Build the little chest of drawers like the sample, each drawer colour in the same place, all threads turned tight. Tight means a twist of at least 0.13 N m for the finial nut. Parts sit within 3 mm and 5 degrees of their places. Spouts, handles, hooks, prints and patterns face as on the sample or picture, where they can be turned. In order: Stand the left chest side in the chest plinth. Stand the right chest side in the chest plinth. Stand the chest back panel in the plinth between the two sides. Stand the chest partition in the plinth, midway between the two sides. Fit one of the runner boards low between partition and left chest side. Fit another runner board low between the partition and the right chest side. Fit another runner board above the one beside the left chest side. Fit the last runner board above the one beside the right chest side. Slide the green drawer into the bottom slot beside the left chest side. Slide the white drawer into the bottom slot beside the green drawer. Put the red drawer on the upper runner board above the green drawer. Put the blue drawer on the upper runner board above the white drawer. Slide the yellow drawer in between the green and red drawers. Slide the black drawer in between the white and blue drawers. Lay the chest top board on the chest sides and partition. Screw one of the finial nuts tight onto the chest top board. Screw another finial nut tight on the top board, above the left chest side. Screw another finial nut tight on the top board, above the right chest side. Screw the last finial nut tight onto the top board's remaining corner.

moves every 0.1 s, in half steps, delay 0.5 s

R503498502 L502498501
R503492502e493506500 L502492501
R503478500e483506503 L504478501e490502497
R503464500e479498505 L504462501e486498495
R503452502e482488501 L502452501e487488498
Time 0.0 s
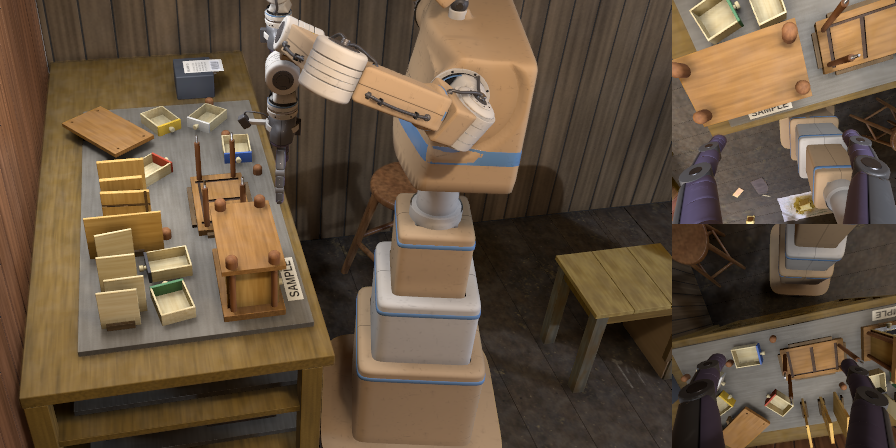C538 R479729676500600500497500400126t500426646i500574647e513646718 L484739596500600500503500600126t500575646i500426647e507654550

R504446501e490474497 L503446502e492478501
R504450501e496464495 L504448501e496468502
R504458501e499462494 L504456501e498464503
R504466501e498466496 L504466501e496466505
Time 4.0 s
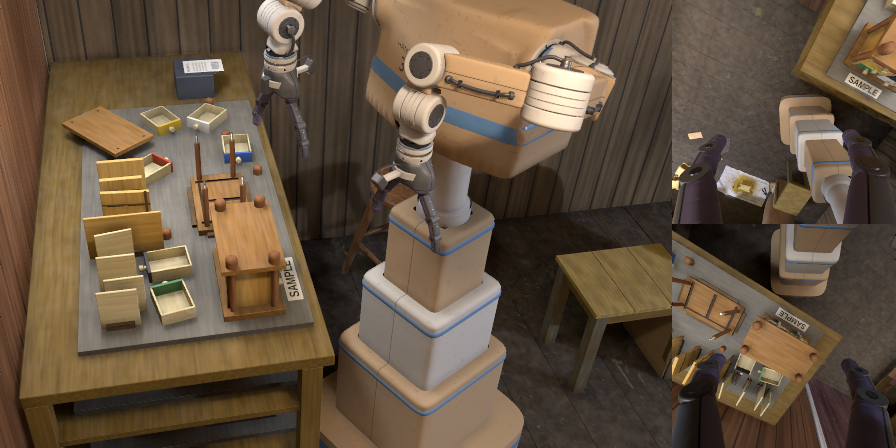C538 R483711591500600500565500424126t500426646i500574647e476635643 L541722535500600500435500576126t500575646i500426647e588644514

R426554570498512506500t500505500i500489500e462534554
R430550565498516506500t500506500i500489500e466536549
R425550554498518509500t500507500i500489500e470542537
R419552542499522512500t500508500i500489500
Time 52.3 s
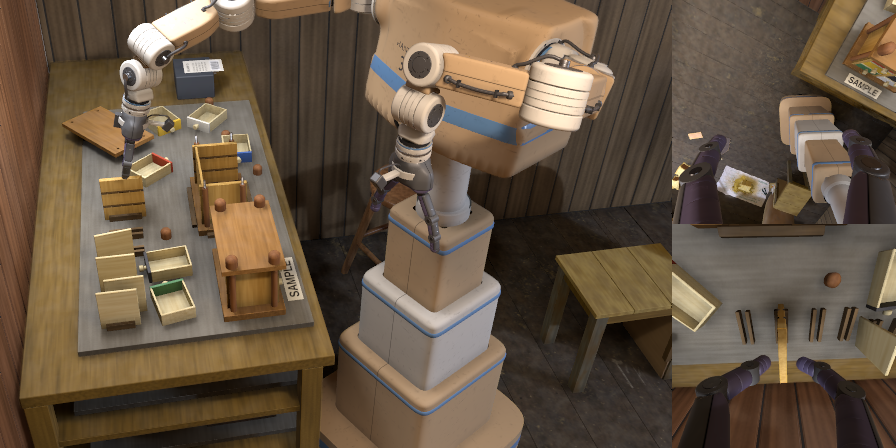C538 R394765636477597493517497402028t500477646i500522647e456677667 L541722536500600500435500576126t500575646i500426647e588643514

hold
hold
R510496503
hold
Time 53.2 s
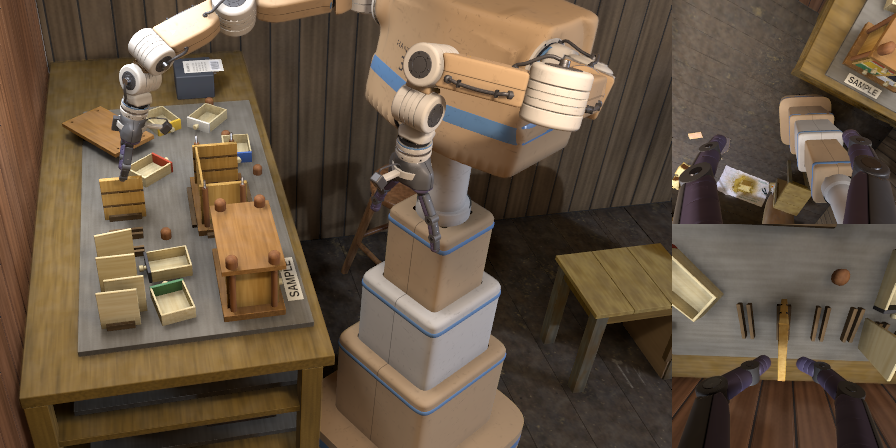C538 R393765635475597494521500402028t500477646i500522647e457678664 L541722536500600500435500576126t500575646i500426647e588643514

R502516501e509524472
R500518503500500500500e509528467
R500518500e516532465
R502518501
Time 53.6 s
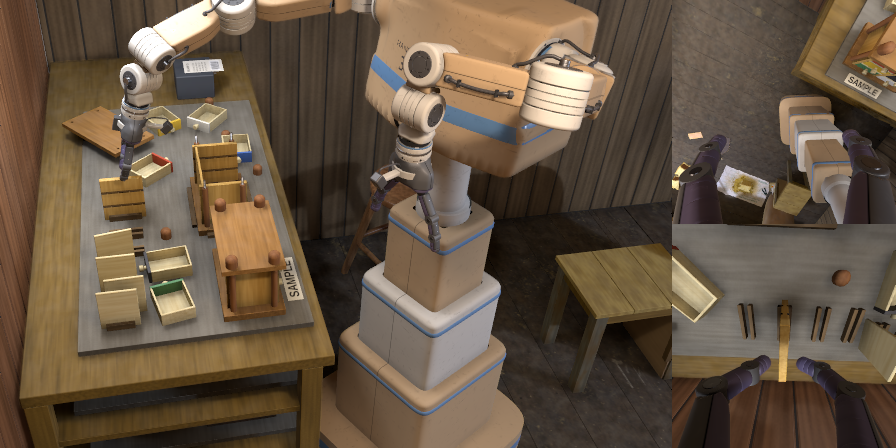C538 R393765636474597494521500402028t500477646i500522647e457678665 L541722536500600500435500576126t500575646i500426647e588643514

R502512501
R504506501
hold
hold
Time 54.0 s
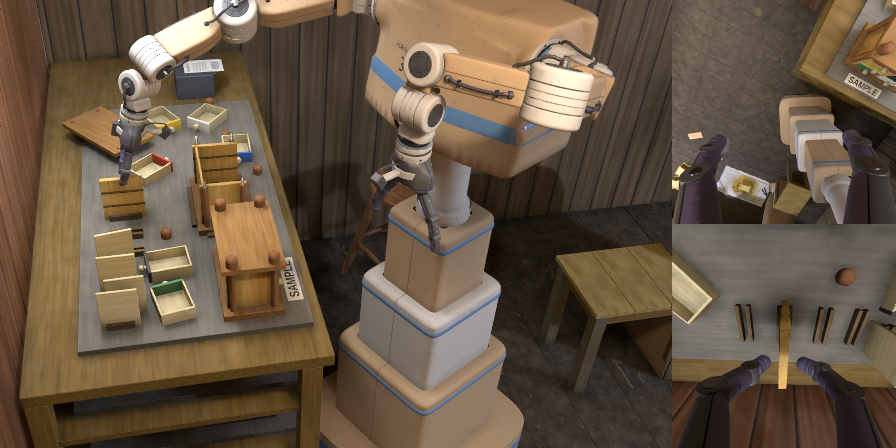C538 R392769636475597494521500402028t500477646i500522647e458681661 L541722536500600500435500576126t500575646i500426647e588644514

hold
hold
hold
R509494504
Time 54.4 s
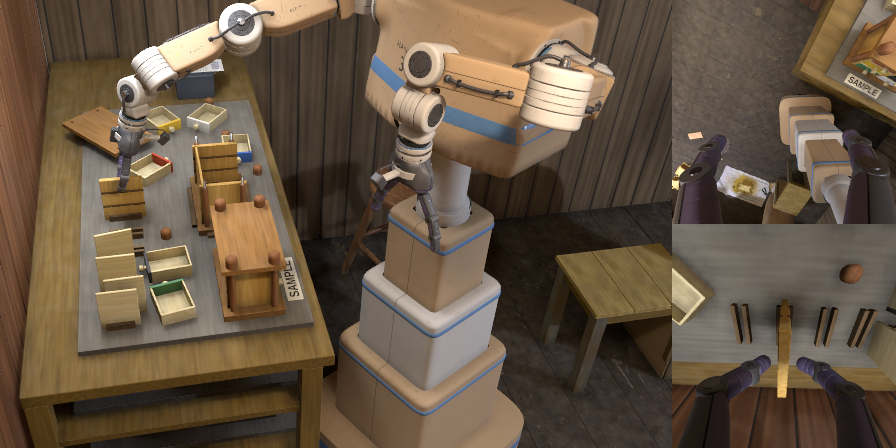C538 R391773635475597494521500402028t500477646i500522647e461687656 L541722536500600500435500576126t500575646i500426647e588643514

hold
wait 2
Rt500504500i500495500
hold
Rt500504500i500495500
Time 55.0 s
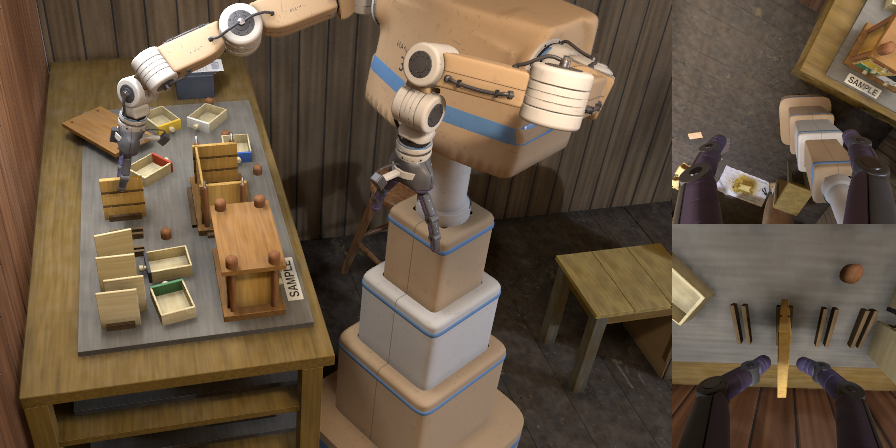C538 R391773635475597494521500402028t500477646i500522647e461687656 L541722536500600500435500576126t500575646i500426647e588644514

Rt500504500i500495500
Rt500504500i500495500
Rt500504500i500495500
Rt500504500i500495500
Rt500504500i500495500
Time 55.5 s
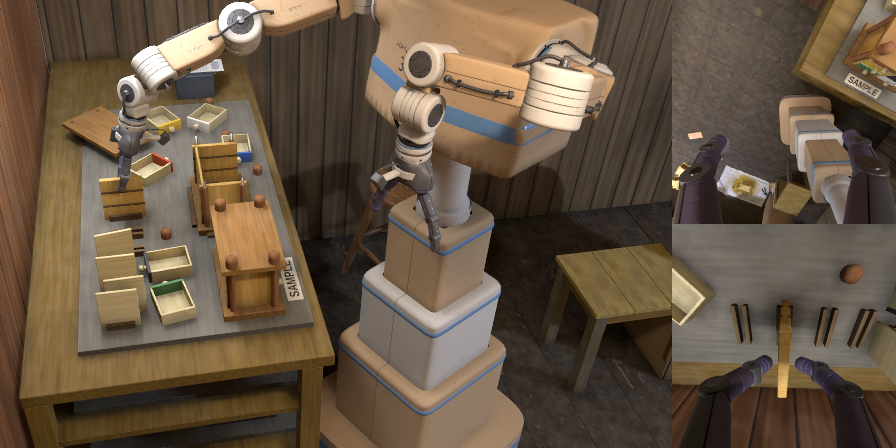C538 R391772635475597494521500402023t500480646i500519647e461686657 L541722536500600500435500576126t500575646i500426647e588644514

Rt500504500i500495500
Rt500503499i500494498
Rt500510495i500483492
Rt500517491i500474485
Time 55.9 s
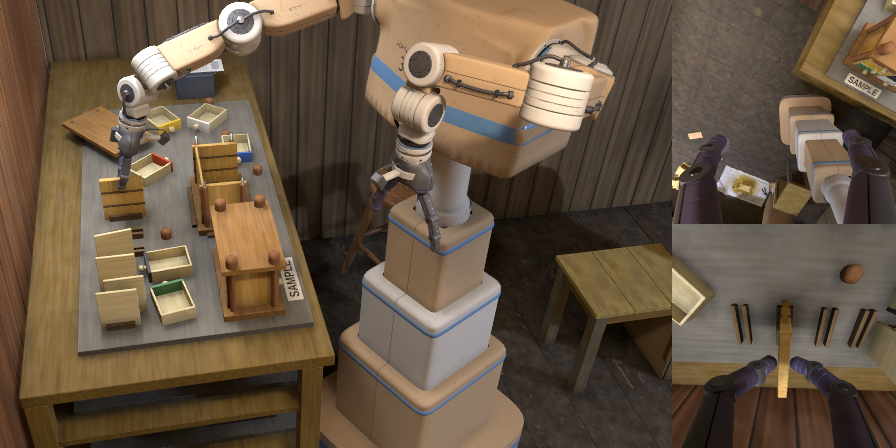C538 R391772635475597494521500402013t500484646i500514647e461686657 L541722536500600500435500576126t500575646i500426647e588643514

R508486503t500518491i500473484
R508468503t500519491i500473484
R510454503t500518491i500473485
R513446502
R524444508501500498500
